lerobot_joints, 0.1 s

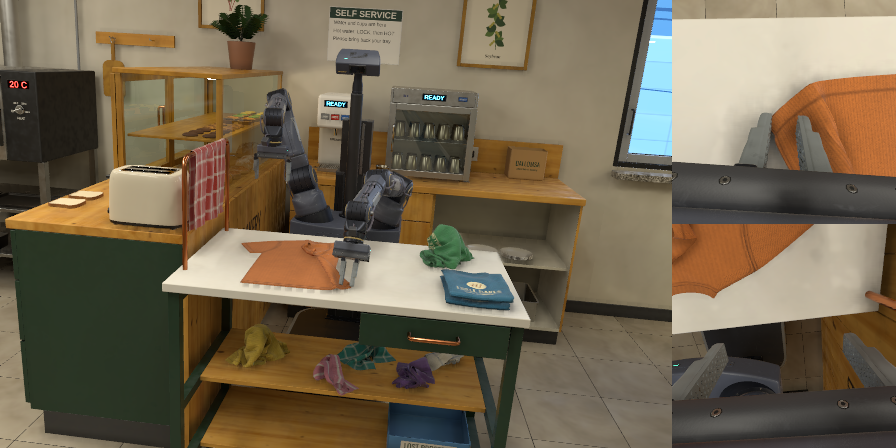R joints -2 -4 5 104 -20 83 10, 342 -263 1013, 0 0 -100, 0 -100 0, 110. L joints -14 81 -28 21 7 55 2, 794 95 797, 45 -5 -89, -9 -100 1, 23. Torso joints 406. Base. Camera 2495 270 1452, -96 -12 -27, -14 99 6
{"right_j1.pos": -2.2, "right_j2.pos": -4.2, "right_j3.pos": 5.3, "right_j4.pos": 103.9, "right_j5.pos": -19.6, "right_j6.pos": 83.2, "right_j7.pos": 10.3, "right_grip.pos": 100, "left_j1.pos": -14.0, "left_j2.pos": 80.7, "left_j3.pos": -28.2, "left_j4.pos": 21.1, "left_j5.pos": 7.4, "left_j6.pos": 55.4, "left_j7.pos": 2.3, "left_grip.pos": 21, "t1.pos": 405.7, "forward.pos": 0.0, "left.pos": 0.0, "turn_left.pos": 0.0}

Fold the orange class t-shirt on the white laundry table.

{"right_j1.pos": -2.2, "right_j2.pos": -4.2, "right_j3.pos": 5.3, "right_j4.pos": 103.9, "right_j5.pos": -19.6, "right_j6.pos": 83.2, "right_j7.pos": 10.3, "right_grip.pos": 100, "left_j1.pos": -13.7, "left_j2.pos": 81.8, "left_j3.pos": -28.4, "left_j4.pos": 19.2, "left_j5.pos": 7.3, "left_j6.pos": 56.8, "left_j7.pos": 2.6, "left_grip.pos": 15, "t1.pos": 405.4, "forward.pos": 0.1, "left.pos": -0.1, "turn_left.pos": 0.0}
